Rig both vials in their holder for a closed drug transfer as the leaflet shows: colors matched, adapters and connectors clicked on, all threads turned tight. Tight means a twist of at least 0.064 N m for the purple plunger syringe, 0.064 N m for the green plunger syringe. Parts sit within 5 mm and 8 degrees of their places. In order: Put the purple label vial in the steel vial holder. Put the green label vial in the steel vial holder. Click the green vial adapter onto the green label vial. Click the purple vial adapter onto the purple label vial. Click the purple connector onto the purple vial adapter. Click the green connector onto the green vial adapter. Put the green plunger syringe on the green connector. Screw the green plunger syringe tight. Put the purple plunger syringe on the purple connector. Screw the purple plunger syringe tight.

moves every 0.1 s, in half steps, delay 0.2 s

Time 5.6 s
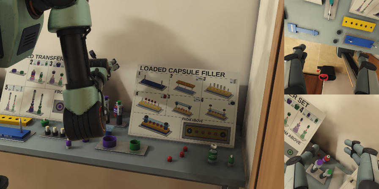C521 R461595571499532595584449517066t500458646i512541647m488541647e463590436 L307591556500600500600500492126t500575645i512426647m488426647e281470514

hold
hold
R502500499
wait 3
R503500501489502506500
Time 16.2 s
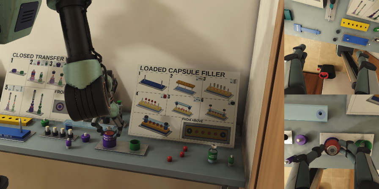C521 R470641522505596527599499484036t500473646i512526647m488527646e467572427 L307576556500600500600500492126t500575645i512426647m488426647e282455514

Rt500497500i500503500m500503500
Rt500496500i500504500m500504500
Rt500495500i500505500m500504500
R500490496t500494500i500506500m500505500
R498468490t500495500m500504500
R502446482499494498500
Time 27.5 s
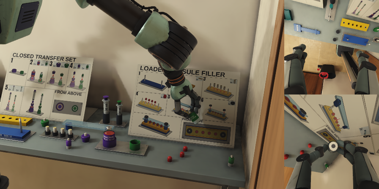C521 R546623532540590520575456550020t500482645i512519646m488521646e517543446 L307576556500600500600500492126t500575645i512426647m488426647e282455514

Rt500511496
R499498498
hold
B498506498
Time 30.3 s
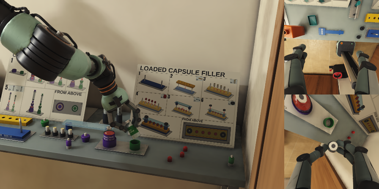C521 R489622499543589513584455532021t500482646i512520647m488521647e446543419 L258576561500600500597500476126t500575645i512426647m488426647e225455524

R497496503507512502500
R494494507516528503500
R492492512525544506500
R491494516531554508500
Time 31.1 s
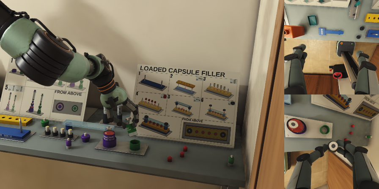C521 R488622504543589517590459482021t500482646i512520647m488521647e445546420 L258576562500600500597500476126t500575645i512426647m488426647e226455524

R494500519538562510500
R494504517538562510500t500513495i500489496m500487495
R494508519538560510500
R494514517536556510500t500514494m500487495
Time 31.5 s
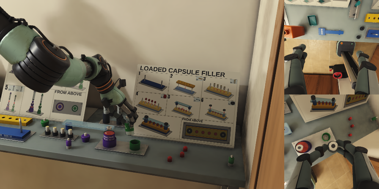C521 R487622508546587519574475437020t500482646i512519647m488521647e442550422 L258576562500600500597500476126t500575645i512426647m488426647e226455524

R496516512529544509500t500515494i500489496m500486495
R496514508521530505500
R497508503511516502500
hold
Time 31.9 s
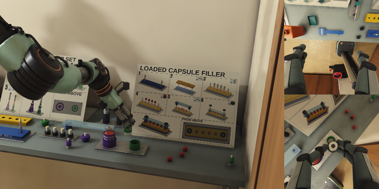C521 R486625512547585522547497412020t500482646i512519646m488521646e438556424 L258576562500600500597500476126t500575645i512426647m488426647e226455524

hold
hold
R510500503
R521502509499500498500
R527510516
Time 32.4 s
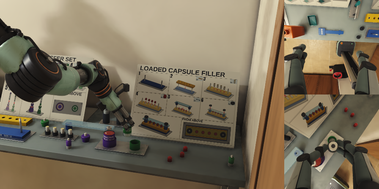C521 R486626513548585523543500409020t500482646i512519646m488521646e436557425 L258576562500600500597500476126t500575645i512426647m488426647e226455524

R527516516499500496500
R521522511
R513524506
R504528500
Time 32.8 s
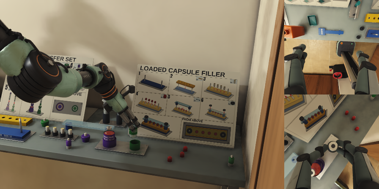C521 R492629516549584522542499409020t500482646i512519646m488521646e435560430 L258576562500600500597500476126t500575645i512426647m488426647e226455524

R501528497
R499528498
R497528499
R497526499
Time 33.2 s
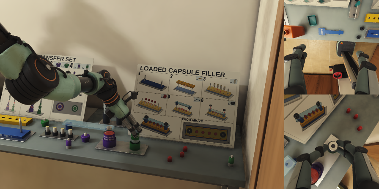C521 R493635516550584522542499409020t500482646i512519646m488521646e432563434 L258576562500600500597500476126t500575645i512426647m488426647e226455524

R497520499
R499512498
R499506496
hold
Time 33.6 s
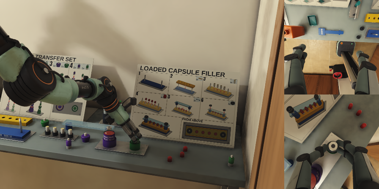C521 R493640516550584522542498409020t500482646i512519646m488521646e430565436 L258576562500600500597500476126t500575645i512426647m488426647e226455524

hold
Rt500507498i500494499m500493498
Rt500500501i500499500m500499500
Rt500499500i500502500m500502500
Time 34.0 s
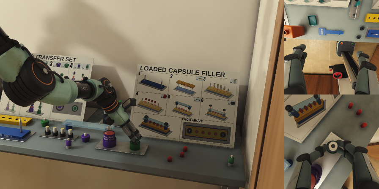C521 R493641516550584522543498410020t500482646i512519646m488521646e429565437 L258576562500600500597500476126t500575645i512426647m488426647e226455524

Rt500498500i500503500m500503500
Rt500497499i500504500m500504500
Rt500493499i500506500m500505500
Rm500503500
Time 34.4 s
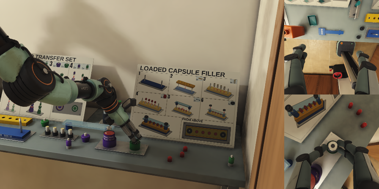C521 R493641516550584522542498409025t500479646i512522647m488523647e429565437 L258576562500600500597500476126t500575645i512426647m488426647e226455524

R495490498t500494500i500505500m500503500
R485472493t500488500i500512500m500511500
R471452490500498500500t500489500i500510500m500510500
R455436487499496503500
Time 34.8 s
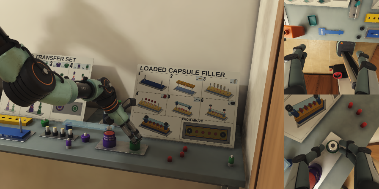C521 R492640516550584522542499409038t500472646i512528647m488527647e429565436 L258576562500600500597500476126t500575645i512426647m488426647e226455524

R439432497500490504500
R421440516501482508500
R410456533500476513500
R404472546501472515500
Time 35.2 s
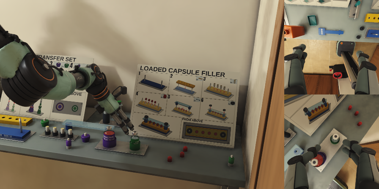C521 R482628515547585524547499412056t500463646i512536647m488536647e433561427 L258576561500600500597500476126t500575645i512426647m488426647e226455524

R406486552500470513500
R405496554500470511500
R404500557497470510500
R406504556496470508500
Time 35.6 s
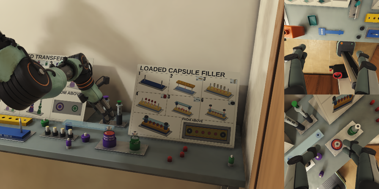C521 R463623525534588532563504423057t500462645i512536647m488536647e430564427 L258576562500600500597500476126t500575645i512426647m488426647e226455524

R407508555494470507500
R407514554492470507500
R406516556489470506500
R409518555487470505500
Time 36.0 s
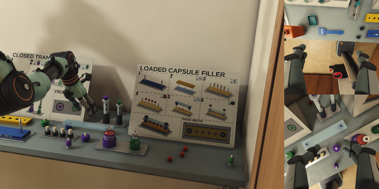C521 R443625537521591535578505438057t500462646i512536647m488536647e416573437 L258576562500600500597500476126t500575645i512426647m488426647e226455524

R409520555484470504500
R409522555480472503500
R411524552476472505500
R418522549474474505500
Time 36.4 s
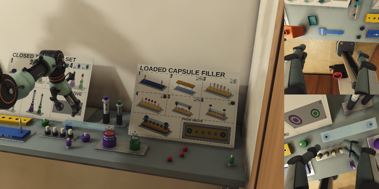C521 R423630549511595529590503456057t500462646i512536647m488536647e399578453 L258576562500600500597500476126t500575645i512426647m488426647e226455524

R423524545472474506500
R430524543472476506500
R440522535476480505500
R452516526482484504500
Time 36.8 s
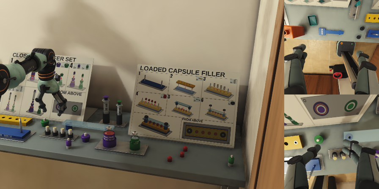C521 R406635559504599511596499473057t500462646i512536647m488536647e387575472 L258576562500600500597500476126t500575645i512426647m488426647e226455524

R468512516489490506500
R485504506
hold
R500498496500500500500
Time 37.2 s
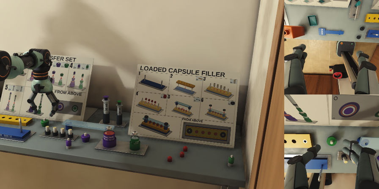C521 R397639565500600500599500483057t500462646i512536647m488536647e384567486 L258576562500600500597500476126t500575645i512426647m488426647e225455524

hold
hold
hold
hold
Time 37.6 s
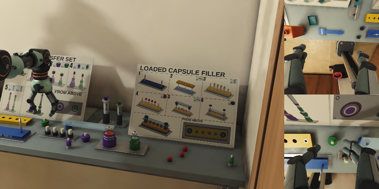C521 R397639565500600500599500483057t500462646i512536647m488536647e384567487 L258576562500600500597500476126t500575645i512426647m488426647e225455524

R503498497
R505500496
hold
hold
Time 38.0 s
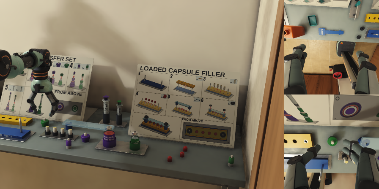C521 R397639565500600500599500483057t500462646i512536647m488536647e384567487 L258576562500600500597500476126t500575645i512426647m488426647e225455524

hold
R501512497t500505500i500495500m500495500
R501528497502500499500
R502536499t500505500i500495500m500495500
R502534499t500505500i500495500m500495500
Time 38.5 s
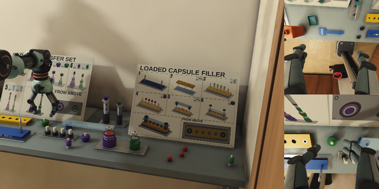C521 R397640565500600500599500483055t500463646i512536647m488536647e384567487 L258576562500600500597500476126t500575645i512426647m488426647e225455524

R502526499t500505500i500495500m500495500
R500520496t500505500i500495500m500495500
R500510496t500505500i500495500m500495500
Rt500505500i500495500m500495500
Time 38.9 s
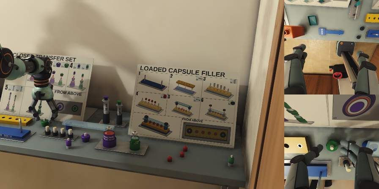C521 R397647565500600500599500483042t500470646i512530647m488530647e385566489 L258576562500600500597500476126t500575645i512426647m488426647e225455524

Rt500505500i500495500m500495500
R501498497t500505500i500495500m500495500
R501500497t500505500i500495500m500495500
Rt500501500i500495500m500499500
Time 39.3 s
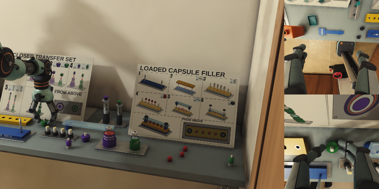C521 R397649565500600500599500483031t500476646i512524647m488524647e385565489 L258576562500600500597500476126t500575645i512426647m488426647e225455524

Rt500508497i500495498m500494498
Rt500521491i500485494m500483494
R501496497t500533483i500476489m500474489
R501476497t500535480i500473488m500472487
R506456493504500499500t500534481m500471487
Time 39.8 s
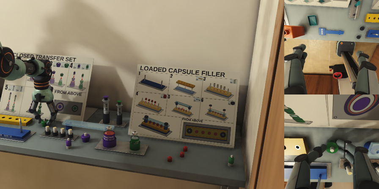C521 R397649565500600500599500483024t500479645i512520646m488521646e385565489 L258576562500600500597500476126t500575645i512426647m488426647e225455524

R522448484513506495500t500533482
R541454468522512490500
R561458456527516486500
R573462450529518487500
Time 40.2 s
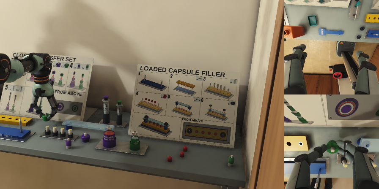C521 R400641563503600506598499481023t500480644i512520646m488521646e384569484 L258576562500600500597500476126t500575645i512426647m488426647e225455524

R583464448529520487500
R587466447526520488500
R591468447523520492500
R593470446519518495500
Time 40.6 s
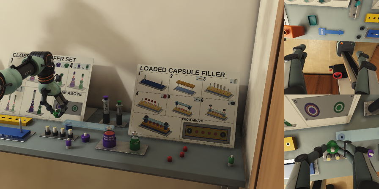C521 R415633554514596525594495467023t500480644i512520646m488521646e387577464 L258576561500600500597500476126t500575645i512426647m488426647e225455524

R594474444514518497500
R593476446510518498500
R595478446505516502500
R596480448501516504500
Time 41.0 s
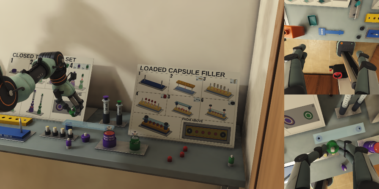C521 R434627543521592534589496454023t500480644i512520646m488521646e401578447 L258576562500600500597500476126t500575645i512426647m488426647e225455524

R598482447496516506500
R595484450493516509500
R598484449488516513500
R598488449484514514500
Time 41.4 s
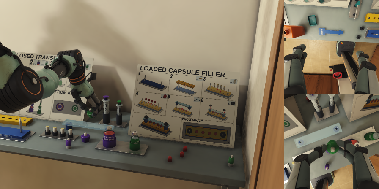C521 R454623533522592531583499445023t500480644i512520646m488521646e421570437 L258576562500600500597500476126t500575645i512426647m488426647e225455524

R597490451480514516500
R596492454477514519500
R593496457473512520500
R582500461475510520500
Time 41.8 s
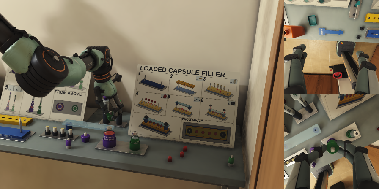C521 R474622522514597518577501436023t500480644i512520646m488521646e438558436 L258576562500600500597500476126t500575645i512426647m488426647e226455524

R565502468480508516500
R548502474487506511500
R524500483493504505500
hold
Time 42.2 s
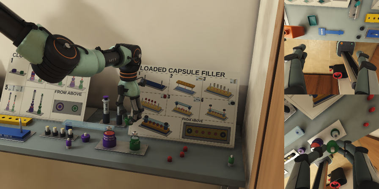C521 R490622515501600502572501431023t500480644i512520646m488521646e443553447 L258576562500600500597500476126t500575645i512426647m488426647e226455524

R499498496
hold
R500500500
R505506507497500499500
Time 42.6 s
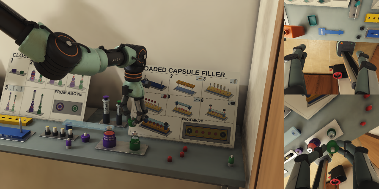C521 R492622513500600500571500430023t500480644i512520646m488521646e444552450 L258576561500600500597500476126t500575645i512426647m488426647e225455524

R509514514496500500500
R507522514496500500500
R507526512497500497500
R504524505
